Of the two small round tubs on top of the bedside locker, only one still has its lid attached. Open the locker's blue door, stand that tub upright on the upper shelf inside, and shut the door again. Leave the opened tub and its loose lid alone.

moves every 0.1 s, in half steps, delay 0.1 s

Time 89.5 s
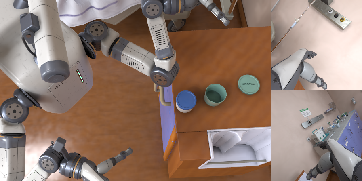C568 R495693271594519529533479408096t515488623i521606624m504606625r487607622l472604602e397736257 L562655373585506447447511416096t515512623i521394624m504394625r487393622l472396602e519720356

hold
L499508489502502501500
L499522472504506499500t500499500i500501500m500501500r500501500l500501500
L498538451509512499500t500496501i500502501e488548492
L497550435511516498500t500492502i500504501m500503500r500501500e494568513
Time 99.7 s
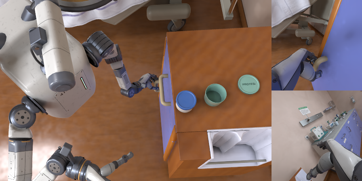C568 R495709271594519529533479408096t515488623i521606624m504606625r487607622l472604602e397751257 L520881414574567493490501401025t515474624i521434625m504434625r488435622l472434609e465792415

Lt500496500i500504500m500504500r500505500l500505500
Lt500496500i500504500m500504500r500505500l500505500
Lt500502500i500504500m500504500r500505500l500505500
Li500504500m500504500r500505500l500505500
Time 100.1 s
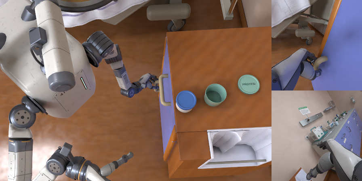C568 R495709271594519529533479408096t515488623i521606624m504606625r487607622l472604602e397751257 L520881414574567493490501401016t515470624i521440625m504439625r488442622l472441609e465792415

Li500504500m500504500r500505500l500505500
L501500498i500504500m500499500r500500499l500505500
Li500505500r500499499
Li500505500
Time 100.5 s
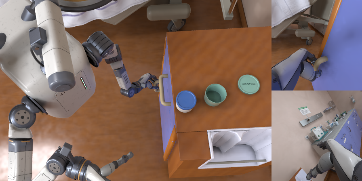C568 R495709271594519529533479408096t515488623i521606624m504606625r487607622l472604602e397751257 L520881414574567493490501401016t515473624i521445625m504439625r487443622l472447609e465792415

Li500505500
Lt500491498i500503498m500503499l500499500
Lt501481495i500508496m500505498r500502499
L494500498t503473490i499513493m500508497r500503499
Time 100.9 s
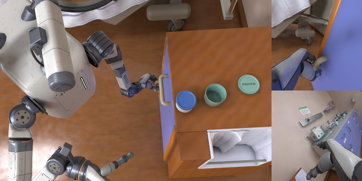C568 R495709271594519529533479408096t515488623i521606624m504606625r487607622l472604602e397751257 L520881414574567493490501401010t515469623i521448625m504440625r487442621l472447609e465792415

L482500496500496500500t502477491i499512494m500508497r501504499
L464500494500494500500i499512495m500509497
L444500491500492500500m500510496r501505498l500501500
L428500488499490502500t502477490i498514494r500504499l500502500
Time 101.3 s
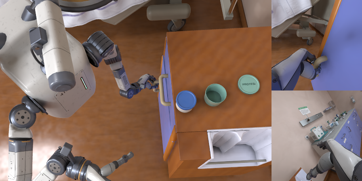C568 R495709271594519529533479408096t515488623i521606624m504606625r487607622l472604602e397751257 L517881414574567495492502400002t517463622i522450624m504441625r488442621l472446609e464793415

L437500487498490499500i498510496m500508497
L435500486498488499500t503479491i498511495m500501500r501506498l500502500e474502491
L426500483499486502500i499512495m500501501r501507497e471504486
L417502476499486502500i499513494e464504477
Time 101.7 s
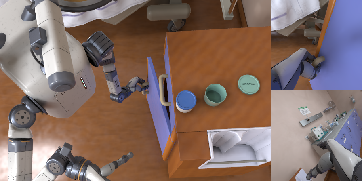C568 R495709271594519529533479408096t515488623i521606624m504606625r487607622l472604602e397751257 L502881410574567501500501400000t515460621i521452624m504447623r487442622l472449609e457793413

L415502471499486502500t503478491l501501500e460504469
L416500467499486502500i496511495m500502499l501502500e462504470
L419500466497490503500i500513494m501505497r501504499e464502471
L419502464492494506500t503476490i499514494l500501500e462496481
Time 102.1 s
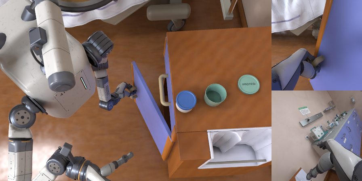C568 R495709271594519529533479408096t515488623i521606624m504606625r487607622l472604602e397751257 L485881402573568508511500401000t515460622i522453624m504448624r487442622l473450609e449794407

L417500463484496505500m500505498e459492497
L420500462477496507500e460488512
L426498464470496509500r500505498e473486523
L434498469470498509500t503478491i498508496m500502499r500503498l499498500e484486528
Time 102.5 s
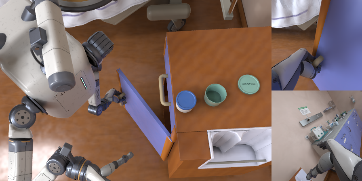C568 R495709271594519529533479408096t515488623i521606624m504606625r487607622l472604602e397751257 L470881392570572501514487402000t515463623i522455624m504449624r488440622l473451609e441793404

L442498478474498508500t502492497i499496500m500493500r500497499l497490501e485488526
L448498486478500507500t501509501i500479503m500483502r500494499l499480501
L456498493485502507500t501515501i500475503m500480502r500490500l501479500
L472498501490502505500t500513500i500479501m500485500r500491500l501487499
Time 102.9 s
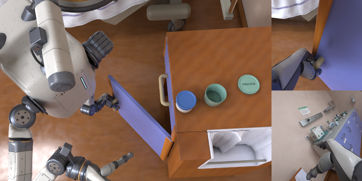C568 R495709271594519529533479408096t515488623i521606624m504606625r487607622l472604602e397751257 L459881385566575489517472406017t515472624i521444625m504437625r488434622l470436610e438792407

Lt500509500i499488500m500493500l501492499
Lt500502500m500498500
L500500500t500499500i500498500l501497500
Lm500501500
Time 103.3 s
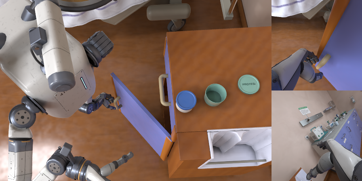C568 R495709271594519529533479408096t515488623i521606624m504606625r487607622l472604602e397751257 L457881384565575486517469407039t515481624i521427626m504426626r488427622l472425609e437790409

L498500499501504503500
L496498501502508505500
L485496501504512508500
L474496502506516513500
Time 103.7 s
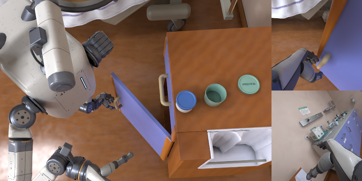C568 R495709271594519529533479408096t515488623i521606624m504606625r487607622l472604602e397751257 L455881384561577484513471405038t515480624i521427626m504427625r488427622l472424609e437790410

L467496504504520514500t500501500i500498500m500498500r500498500l500499500
L460496512502520513500
L461496521500520513500t500503500i500496500m500496500r500496500l500496500
L471498522496516511500t500503500l500497500
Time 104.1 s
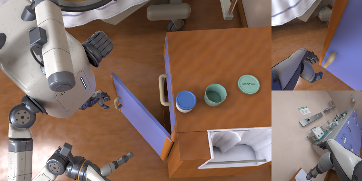C568 R495709271594519529533479408096t515488623i521606624m504606625r487607622l472604602e397751257 L448880386551583478503473404040t515481624i521426626m504425626r488425622l472423609e435788413

L480498523495512509500t500504500i500497500m500497500r500497500l500497500
L481498519496510507500
L487498513
L494500504499502502500e508500507
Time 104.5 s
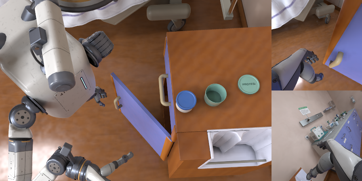C568 R495709271594519529533479408096t515488623i521606624m504606625r487607622l472604602e397751257 L443880390544585471496470405047t515484624i521422626m504422626r487421622l472420609e435785420

Le508502503
hold
hold
R500498500 L500498500
R500492500e500492500 L500492500e502492501
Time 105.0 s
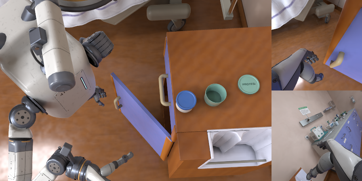C568 R495709271594519529533479408096t515488623i521606624m504606625r487607622l472604602e397751257 L443880390543585471496470405048t515485624i521422626m504422626r487421622l472420609e436785421

R500484500e500484500 L500484500e502482501
R500476500e500474500 L500476500e501474498
R500468500e500468500 L500468500e500466500
R500460500e500460500 L500460500e499460502
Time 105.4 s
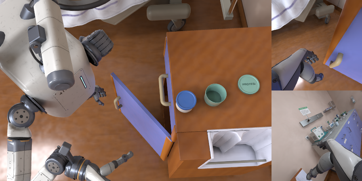C568 R495705271594519529533479408096t515488623i521606624m504606625r487607622l472604602e398748257 L443876390544585471496470405048t515485624i521422626m504422626r487421622l472420609e436782421

R500454500e503456499 L500454500e500456506
R500450500e505454498 L500450500e499456508
R500456500e504458499 L500456500e501458504
R500460500e500460500 L500460500e500458500
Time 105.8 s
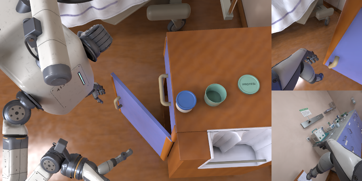C568 R495695271594519529533479408096t515488623i521606624m504606625r487607622l472604602e398738256 L442866390543585471496470405048t515485624i521422626m504422626r487421622l472420609e436773422

R500462500e499460502 L500460500e501458498
R500460500e499460502 L500460500e500458500
R500458500e500458500 L500458500e500458500
R500458500e500458500 L500458500e499458502
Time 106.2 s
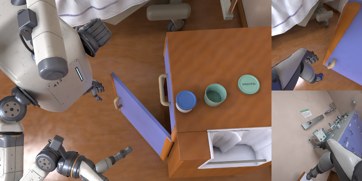C568 R495686271594519529533479408096t515488623i521606624m504606625r487607622l472604602e398730256 L443857390543585471496470405048t515485624i521422626m504422626r487421622l472420609e436763422

R500460500e500458500 L500460500e500458500
R500458500e500458500 L500458500e500458500
R500460500e500460500 L501460498e500458500
R500462500e500462500 L500462500e500460500
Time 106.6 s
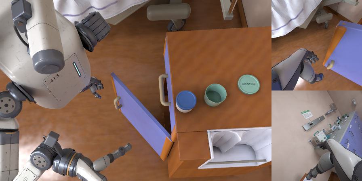C568 R495676271594519529533479408096t515488623i521606624m504606625r487607622l472604602e398718256 L442847390544585471496470405048t515485624i521422626m504422626r487421622l472420609e436752422

R500462500e500462500 L500462500e502460501
R499462502e500460500 L500462500e502460501
R500460500e500460500 L500460500e499460502
R500460500e500460500 L500460500e499460502
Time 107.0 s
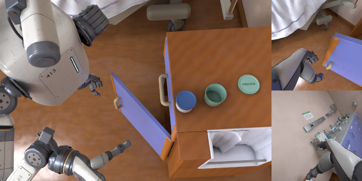C568 R495669271594519529533479408096t515488623i521606624m504606625r487607622l472604602e398712256 L443840390543585471496470405048t515485624i521422626m504422626r487421622l472420609e436746422

R500462500e500462500 L500462500e500460500
R500464500e499462502 L500464500e501462498
R500460500e500460500 L500460500e500460500
R500458500e500460500 L500458500e501458503
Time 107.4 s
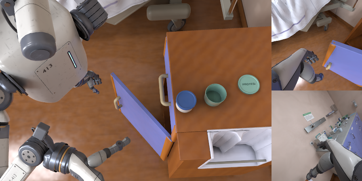C568 R495660271594519529533479408096t515488623i521606624m504606625r487607622l472604602e398703256 L443831390544585471496470405048t515485624i521422626m504422626r487421622l472420609e436737422

R500460500e500460500 L500460500e502458501
R500462500e500462500 L500462500e501460498
R500460500e500460500 L500460500e500458500
R500458500e500458500 L500458500e499458502
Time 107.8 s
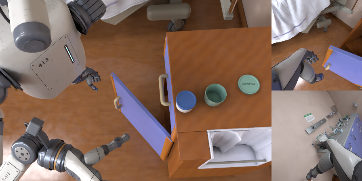C568 R495650271594519529533479408096t515488623i521606624m504606625r487607622l472604602e398692256 L443821390544585471496470405048t515485624i521422626m504422626r487421622l472420609e436726422

R500460500e500460500 L500460500e500460500
R500462500e500462500 L500462500e500460500
R500462500e500460500 L500462500e500460500
R500466500e497464501 L500466500e501462498
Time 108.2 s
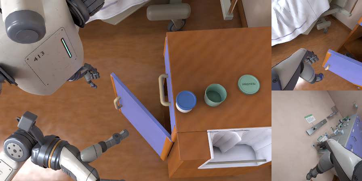C568 R495641271594519529533479408096t515488623i521606624m504606625r487607622l472604602e398684256 L443812390543585471496470405048t515485624i521422626m504422626r487421622l472420609e436718422

R500472500e493468502 L500472500e503466492
R500482500e495478502 L500482500e502476494
R500490500e497488501 L501490498e501488498
hold
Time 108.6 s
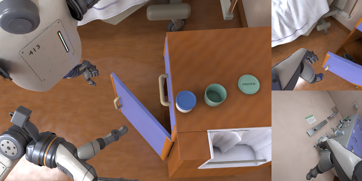C568 R495637271594519529533479408096t515488623i521606624m504606625r487607622l472604602e397679257 L443807390544585471496470405048t515485624i521422626m504422626r487421622l472420609e436713420

hold
hold
L499500502
hold
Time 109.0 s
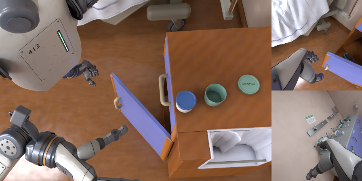C568 R495636271594519529533479408096t515488623i521606624m504606625r487607622l472604602e397679257 L443807390544585471496470405048t515485624i521422626m504422626r487421622l472420609e436712420

L508492503497502497500t500502500i500497500m500498500r500498500l500497500
L520476503492508493500
L533460503487514487500t500506500i500494500m500494500r500494500l500494500
L542444502485520482500l500496500
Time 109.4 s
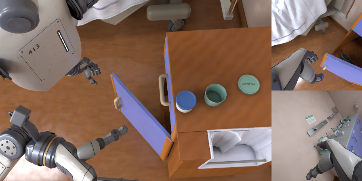C568 R495636271594519529533479408096t515488623i521606624m504606625r487607622l472604602e397678257 L446803390545582466491467406052t515486624i521419626m504420626r487420622l472417610e437711423

L546434495484522478500t500508500i500493500m500492500r500492500l501494499
L547428486488524475500
L543426474493524472500t500508500i500492500m500492500r500492500l501495499
L542426464500522470500l500496499e517496512
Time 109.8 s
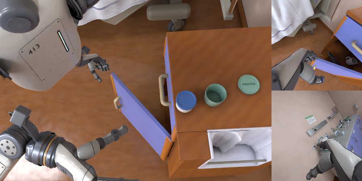C568 R495636271594519529533479408096t515488623i521606624m504606625r487607622l472604602e397678257 L456789388551570450469461413068t515495624i521412626m504411626r487411622l473410609e443705434

L545430450507520468500t500509500i500492500m500492500r500492500l499493497e512508496
L550434439511518468500e506516483
L557440433514514471500t500508500i500495500m500492500r500492500l499493496e504522476
L566448432517510476500i500495500l500495498e508528469
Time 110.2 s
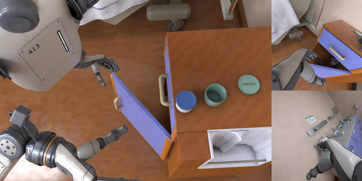C568 R495636271594519529533479408096t515488623i521606624m504606625r487607622l472604602e397678257 L468772375559561446448478418089t515506624i521402626m504401626r487401622l472402605e446707433

L573456436517506481500t501506499i500494499m500493500r500493500l500494497e515530467
L580462441516504484500i500495499
L588464448517502489500t500503499i500497499m500496500r500497500
L595464452516502491500
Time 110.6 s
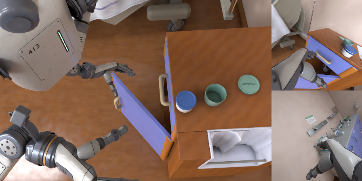C568 R495636271594519529533479408096t515488623i521606624m504606625r487607622l472604602e397678257 L483764363564560451443493418096t515511623i521395625m503395626r487394622l472396602e448712427

L593464462513502494500
L597460470510500497500e551516481
L594452477
L589444486501500503500
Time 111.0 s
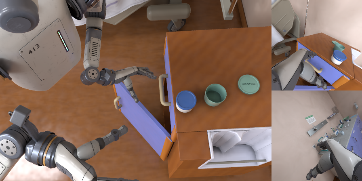C568 R495636271594519529533479408096t515488623i521606624m504606625r487607622l472604602e397678257 L504755356566561456443503418096t515512623i521396625m503393626r487393622l472396602e457717422

L578444493501502504500
L565448495499502504500
L550460496499500504500
L537472498
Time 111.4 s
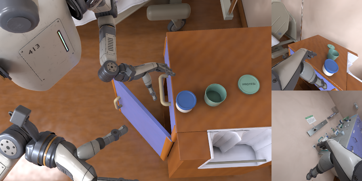C568 R495636271594519529533479408096t515488623i521606624m504606625r487607622l472604602e397678257 L521743354563564456442500418096t515512623i521396625m503393626r487393622l472396602e468717421

L523484500
hold
L502498501
hold
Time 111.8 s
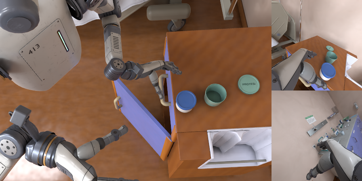C568 R495636271594519529533479408096t515488623i521606624m504606625r487607622l472604602e397678257 L524741354563564456443500418096t515512623i521396625m503393626r487393622l472396602e469717420

hold
hold
L498502499499500502500
hold
L500500500
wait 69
L513514492500498500500
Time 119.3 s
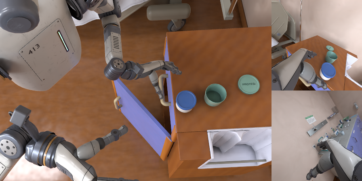C568 R495636271594519529533479408096t515488623i521606624m504606625r487607622l472604602e397678257 L524741354563564456443500418096t515512623i521396625m503393626r487393622l472396602e469717420

L525530481
L532540475500498500500
L534540474500496500500
L531534477e517510468
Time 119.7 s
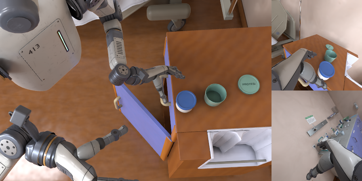C568 R495636271594519529533479408096t515488623i521606624m504606625r487607622l472604602e397678257 L530748350563564457444500417096t515512623i521396625m503393626r487393622l472396602e471719414

L528528480500496500500t500497501i500502500m501504499r500504500l500503502
L527526484t500492503m501502500
L525526483500498500500t500494501i500503500m500504499
L524522485500498500500i500500499m500505500r500504500l500503502
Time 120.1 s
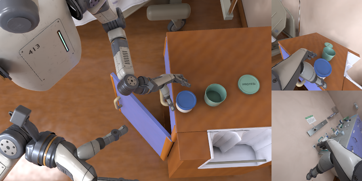C568 R495636271594519529533479408096t515488623i521606624m504606625r487607622l472604602e397678257 L535754346565564458446500416096t515509624i521400626m504396625r487397622l472398604e474721409

L519518488500498500500i500499499
L509510492t500501500i500493498m500501500r500504500l500503502
Lt500494502i500496499m500501500
Lt500487503i500501500m500503500r500500499l501500500
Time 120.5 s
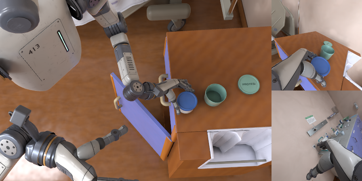C568 R495636271594519529533479408096t515488623i521606624m504606625r487607622l472604602e397678257 L539757343565564459447500415090t515506624i521401626m504400625r487402622l472402606e475722405

Lt500488502r500501500l501500500
Lt500504498i500498499m500505500r500504500l500505502
Lt500511498i500492498m500505500r500505500l500504502
Lm500505500r500504500l500503501
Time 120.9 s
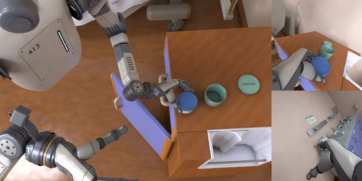C568 R495636271594519529533479408096t515488623i521606624m504606625r487607622l472604602e397678257 L539757343565564459447500415078t515497626i521405627m504404625r487403622l473404607e475722405

Lm500505500r500505500l500503501
Lm500505500r500505500l500505501
L502500501m500505500r500505500l500508501
Lm500505500r500505500l500507501
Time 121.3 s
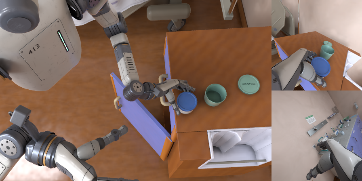C568 R495636271594519529533479408096t515488623i521606624m504606625r487607622l472604602e397678257 L539757343565564459447500415089t515507624i521397625m504411625r487410622l472410609e475722405

Lm500505500r500505500l500506500
Lm500505500r500505500l500505500
Lm500505500r500505500l500505500
Lm500501500r500505500l500505500
